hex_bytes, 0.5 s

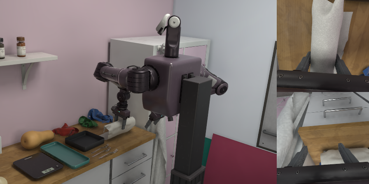R 124 724 1795, -38 87 32, -64 0 -77, 80. L -78 755 1825, -8 99 8, -76 -11 64, 55. Base. Camera 1708, 2 27 96, 100 -6 0

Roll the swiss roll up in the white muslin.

80080080080080080046B8076138C48D980F802854800800800
